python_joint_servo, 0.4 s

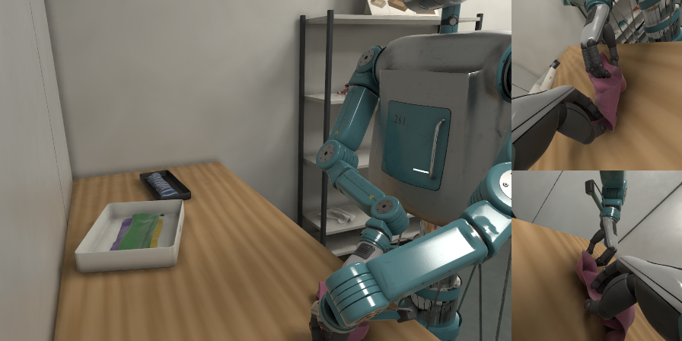R joints 38 -4 -90 77 -20 -66 81, 394 149 21, 28 10 -96, 90 32 29, 23, tips 15 29 124, 21 67 125, 4 68 125. L joints 52 26 -52 41 92 -76 -101, 501 232 14, 0 0 -100, 15 99 0, 2, tips 16 -42 121, 21 -58 123, 4 -60 124. Torso joints 367. Base. Camera 838 723 532, -36 -89 -29, -92 39 -2
right.servo_j([0.661, -0.077, -1.573, 1.342, -0.355, -1.155, 1.419])
right.gripper.move(0.023)
right.move_thumb(0.015, 0.029, 0.124)
right.move_index(0.021, 0.067, 0.125)
right.move_middle(0.004, 0.068, 0.125)
left.servo_j([0.913, 0.447, -0.903, 0.724, 1.598, -1.319, -1.759])
left.gripper.move(0.002)
left.move_thumb(0.016, -0.042, 0.121)
left.move_index(0.021, -0.058, 0.123)
left.move_middle(0.004, -0.060, 0.124)
torso.move(0.367)
base.move(0.000, 0.000, 0.000)

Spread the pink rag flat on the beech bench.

right.servo_j([0.676, -0.086, -1.544, 1.340, -0.257, -1.167, 1.353])
right.gripper.move(0.000)
right.move_thumb(0.017, 0.052, 0.116)
right.move_index(0.020, 0.050, 0.120)
right.move_middle(0.005, 0.058, 0.122)
left.servo_j([0.916, 0.445, -0.902, 0.715, 1.598, -1.321, -1.765])
left.gripper.move(0.000)
left.move_thumb(0.016, -0.045, 0.120)
left.move_index(0.021, -0.054, 0.122)
left.move_middle(0.004, -0.058, 0.124)
